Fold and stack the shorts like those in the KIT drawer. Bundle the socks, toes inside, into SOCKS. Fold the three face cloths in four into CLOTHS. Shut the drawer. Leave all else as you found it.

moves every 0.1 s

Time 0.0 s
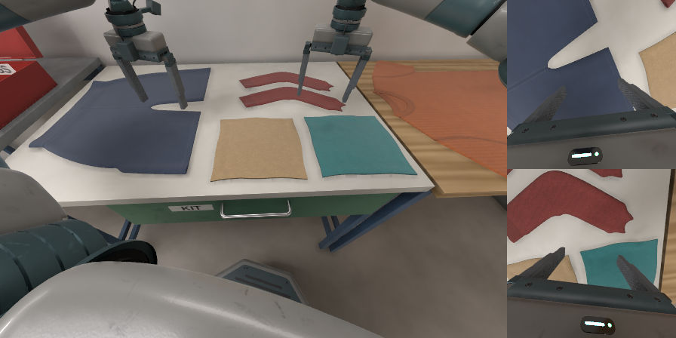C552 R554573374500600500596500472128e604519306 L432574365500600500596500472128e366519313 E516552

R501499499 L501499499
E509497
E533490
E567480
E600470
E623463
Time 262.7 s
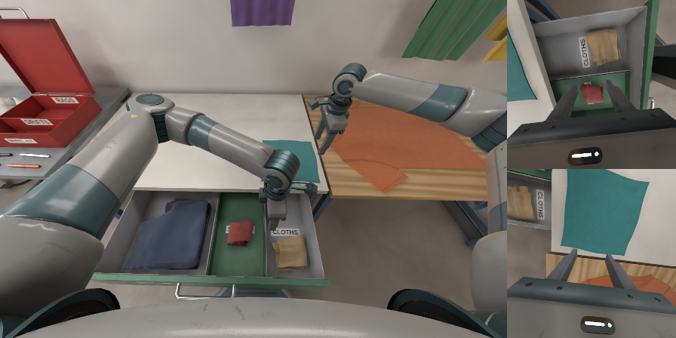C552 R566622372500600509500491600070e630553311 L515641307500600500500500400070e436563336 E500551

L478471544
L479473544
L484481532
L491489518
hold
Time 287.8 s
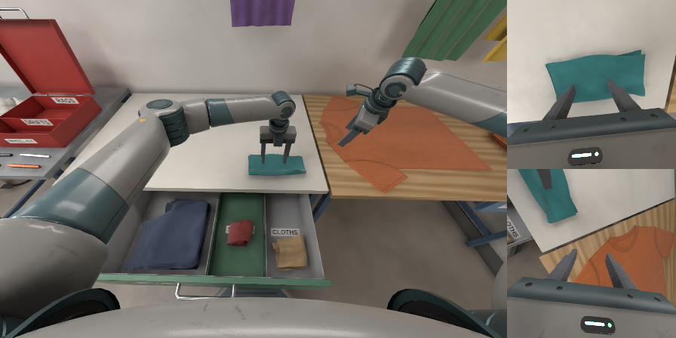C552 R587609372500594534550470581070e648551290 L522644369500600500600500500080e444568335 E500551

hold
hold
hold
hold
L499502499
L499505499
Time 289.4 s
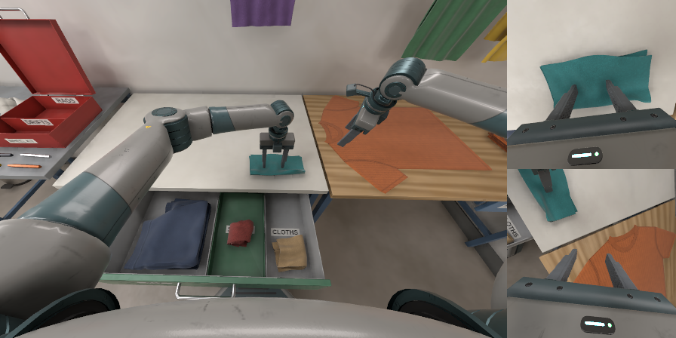C552 R587609372500594534550470581070e648551291 L522650369500600500600500500070e445572335 E500551

hold
hold
L498502499500500500493
hold
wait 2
L498502499500500500492
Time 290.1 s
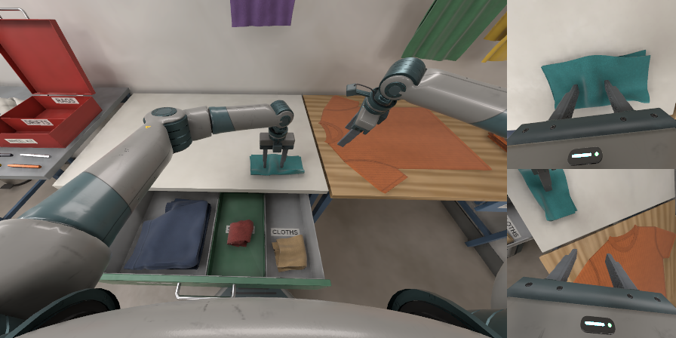C552 R587609372500594534550470581070e648551291 L522650369500600500600500500063e444572335 E500551

hold
hold
hold
L499502498500500500492
hold
hold
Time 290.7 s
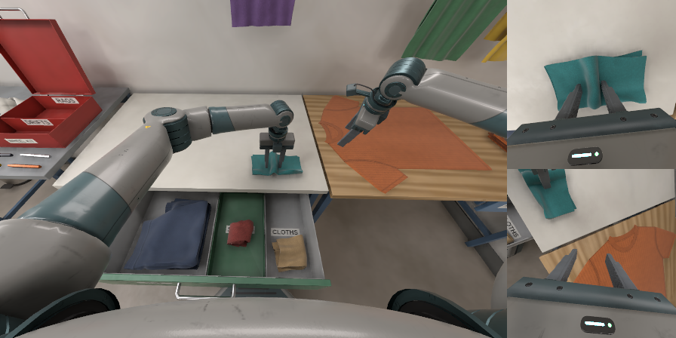C552 R587609372500594534550470581070e648551291 L522650369500600500600500500048e444572335 E500551

hold
L499502499500500500492
hold
hold
hold
L498502499500500500492
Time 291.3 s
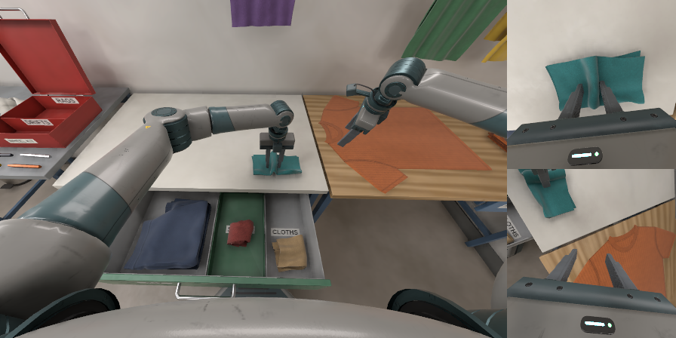C552 R587609372500594534550470581070e648551291 L522650369500600500600500500040e444572335 E500551

hold
hold
hold
L498502498500500500491
hold
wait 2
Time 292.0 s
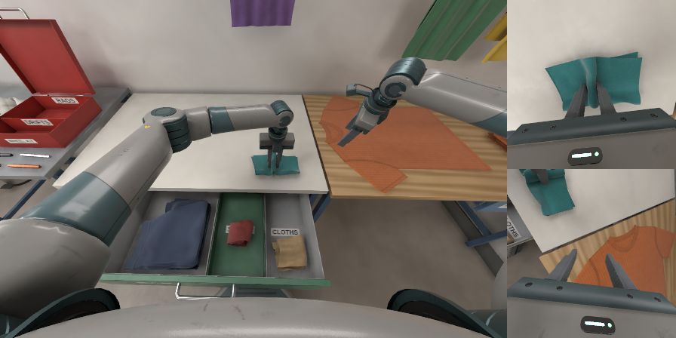C552 R587609372500594534550470581070e648551291 L522650369500600501600500500025e444572335 E500551

L498503499499500500492
hold
L499503499
hold
L499503499500500500491
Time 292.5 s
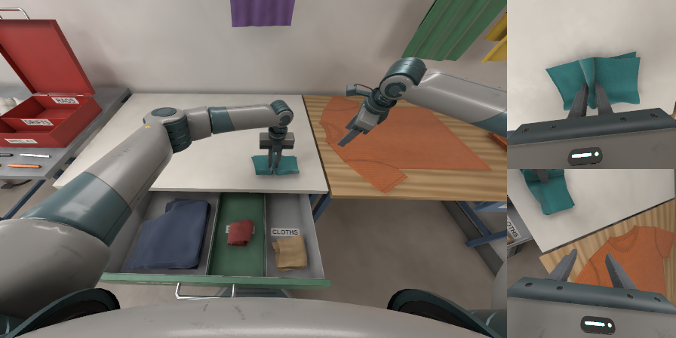C552 R587609372500594534550470581070e648551291 L522650369500600500600500500019e444572335 E500551

hold
hold
hold
L498503498500500500493
L498503498500500500493
L498503498500500500494
